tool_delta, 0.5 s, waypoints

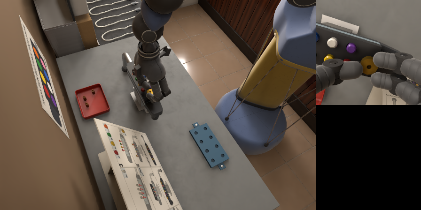R 7 608 404, 4 100 -5, 65 -7 -76, 11, tips 0 -19 158, 15 15 161, -15 14 161. Base. Camera 769, 5 86 50, 100 -6 0

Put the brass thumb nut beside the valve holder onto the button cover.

R501500501500500611489t500506497i500491495m500492496 B500500500
